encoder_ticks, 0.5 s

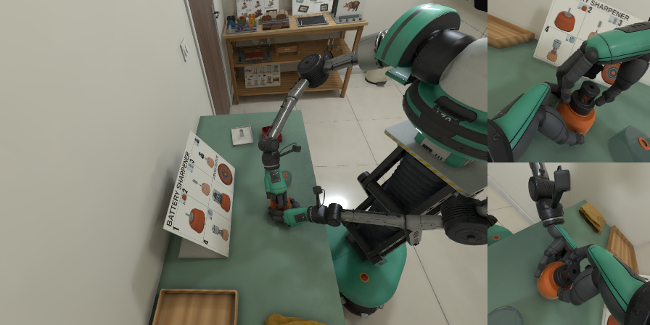R joints 47 53 -75 86 100 -45 -63, 430 -184 76, -1 0 -100, 22 98 -1, 51, tips 15 14 124, 24 80 125, 7 80 125, -10 40 66, -21 39 60. L joints 11 -3 -45 60 -1 -7 74, 429 -173 22, 8 -82 -57, -100 -10 0, 79, tips 16 1 125, 24 -92 125, 6 -94 126, -10 -43 56, -22 -41 51. Torso joints 398. Base. Camera 666 231 860, -17 -63 -76, -92 37 -10
2580,2646,1189,3022,3187,1540,1331,51,15,14,124,24,80,125,7,80,125,-10,40,66,-21,39,60,2178,2014,1536,2733,2040,1964,2895,79,16,1,125,24,-92,125,6,-94,126,-10,-43,56,-22,-41,51,398,0,0,2048

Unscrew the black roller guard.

2371,2686,1352,3218,2539,1636,2226,51,15,13,124,24,80,125,7,80,125,-10,41,65,-21,39,60,2177,2015,1534,2736,2041,1964,2895,65,17,-43,120,22,-68,124,6,-72,123,-10,-43,56,-21,-41,52,398,0,0,2048
